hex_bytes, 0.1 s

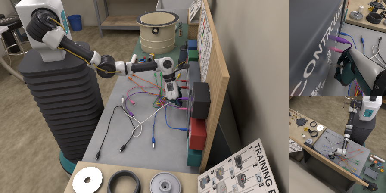R 161 728 811, 46 88 12, -22 25 -94, 1, tips 14 35 106, 19 57 109, 7 45 63, -10 44 56, -22 42 51. Base. Camera 1583, -3 64 77, 100 5 0

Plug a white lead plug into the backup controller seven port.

82380280D800800800FFF80080F7F88008008008008008008008008008008008007FC800800
